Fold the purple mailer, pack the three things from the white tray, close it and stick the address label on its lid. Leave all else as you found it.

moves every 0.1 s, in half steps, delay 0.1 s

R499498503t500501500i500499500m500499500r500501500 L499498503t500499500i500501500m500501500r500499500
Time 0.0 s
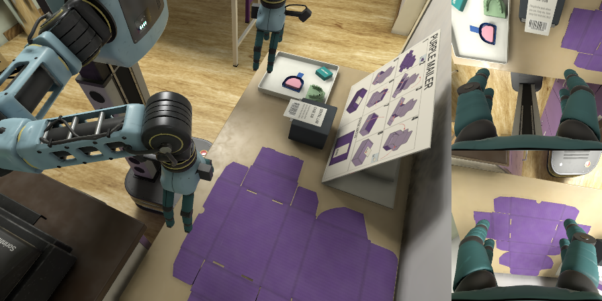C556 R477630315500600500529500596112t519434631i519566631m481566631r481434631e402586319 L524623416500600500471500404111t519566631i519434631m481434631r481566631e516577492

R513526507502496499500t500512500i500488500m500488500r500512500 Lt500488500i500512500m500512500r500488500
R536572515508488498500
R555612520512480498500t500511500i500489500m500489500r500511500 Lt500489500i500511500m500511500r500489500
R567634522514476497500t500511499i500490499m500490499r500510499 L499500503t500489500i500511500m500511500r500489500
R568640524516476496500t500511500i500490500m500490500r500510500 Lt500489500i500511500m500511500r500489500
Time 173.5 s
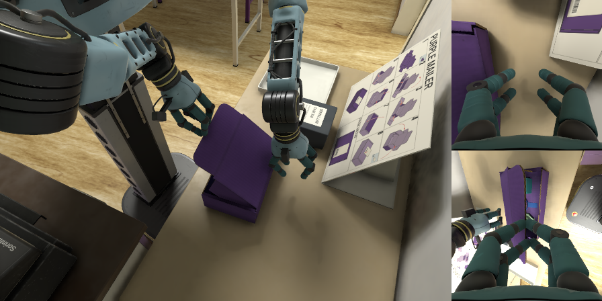C556 R482631360544588484417547531000t518493631i519505631m481510632r481499629e452542304 L536664344525596491591474468035t519526631i519475631m481474631r481526631e524574417

L465514483500504500500
hold
hold
R500502500 Li500496501
Rm500487495 L491504500i500495501m500496500
R500504500499502498500 Li500494501m500495500
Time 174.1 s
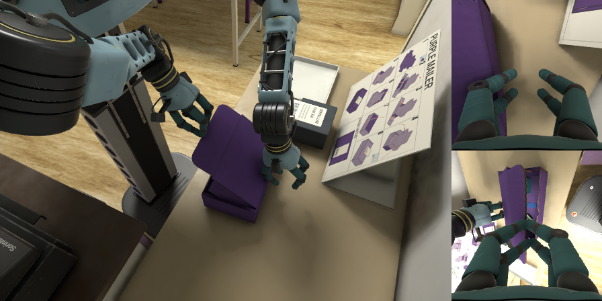C556 R481632360544588484417547531000t518493631i519504631m481510632r481500629e452543304 L533665342524597491590474465032t519526631i519477630m481477631r481526631e522575414

R494518501497502490500 Lm500494501
R490536503492502482500 Li500493501
R489550504489500472500 L489504501m500493501
R490558503487500464500 Li500492501m500493501
R497562499486500462500 Li500491501m500492501
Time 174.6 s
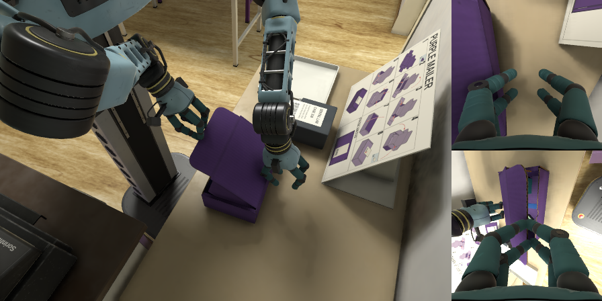C556 R479638361554581480424558529000t518496630i519504631m481511633r481502627e455551309 L533665342524596490590474466032t519526631i519477630m481477630r481526631e522575414

R505564497486500462500t500503499e504590544
R515562494486500462500e492592534 Li500490501m500491501
R515558494487500464500e478594526 Li500489501m500490501
R515550494489500467500e470586517 L490506503
R513544495491500471500e466574510
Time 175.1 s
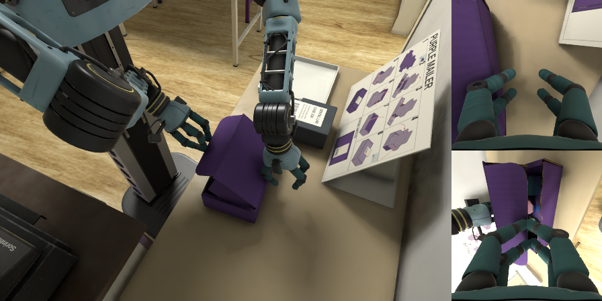C556 R482649360573563472441578522000t519495630i519505631m481511633r481500629e454569316 L533665342524597490590474466035t519526631i519474631m481474631r481526631e522575414

R517536493493500479500e470554503 Li500491501
R520530491t500505498m500486494r500505498e476536497 Lm500493501
R525522491499498498500t500506497i500488494m500485493r500507497e482516487 Li500493501m500494501
R526514490504498507500t500507497i500487493m500484492r500508496e486500478 Lm500495501
R526510490506500515500t500508497i500485493m500483492r500509496e487490473 Li500494501m500496501
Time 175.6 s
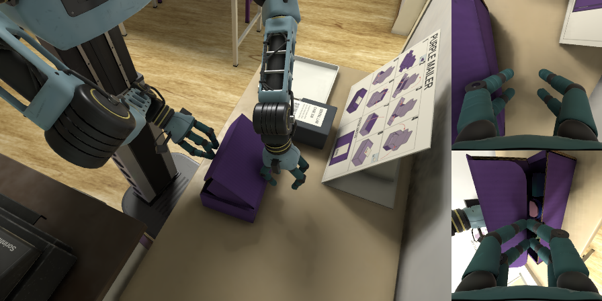C556 R486655358577557471447582520000t519494630i519505632m481510633r481499629e449576315 L533665342524597490590474466038t519526631i519472631m481471631r481526631e522575414

R523508492508500518500t500509496i500484492m500482491r500510495e488486470 L489502504
R515506494507500517500i500483491m500480490r500512494e485492474 L474486510i500495501m500497500
R506504499507498512500t500507497i500486493m500483492r500509496e485496476 L457466517m500498500
R500502500505498509500t500501499i500494497m500492496r500501500e483502482 L439448522i500497501m500499500
R498502501504498507500i500495497r500500499e482506485 L427442529
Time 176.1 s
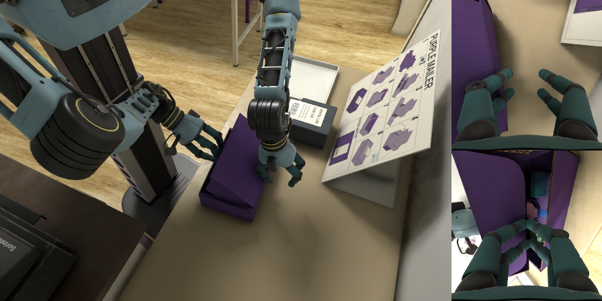C556 R489656357571565473439576523000t519494630i519506632m481510633r481499629e446575310 L528661343524596490590474466038t519526631i519472632m481472631r481526631e524573416

R497502502501500506500t500501499m500493496r500500499e482510487 L417440532i500497500m500499500
R497504502503500505500r500501499e483510489 L416444533i500497500m500499500
R495508503503500505500t500501500e481514490 L417454532
R493512504503500505500i500495498e480514493 L425468530
R490512503502500508500m500495498e480516493 L440486524
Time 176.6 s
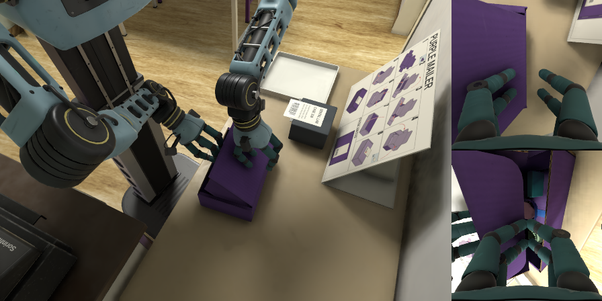C556 R488658357568569475436572525000t519494630i519506631m481508631r481496630e442578308 L513650349525596490590473466034t519526631i519475631m481475631r481526631e528570420

R489512504503500510500e480514493 L455504518i500494501m500496501
R487514505503500510500t500507496i500484491m500484492r500513493e480514493 L468518513503500505500m500495501
R485514506503500510500t500515491i500473483m500473484r500524485e477514492 L478524510504500507500
R475506509504500507500t500517490i500471480m500470481r500526482e470520491 L482528508505500509500i500492501
R464494513t500517491i500470480m500469480r500526482e465522490 L483530507505500509500i500490501m500490502
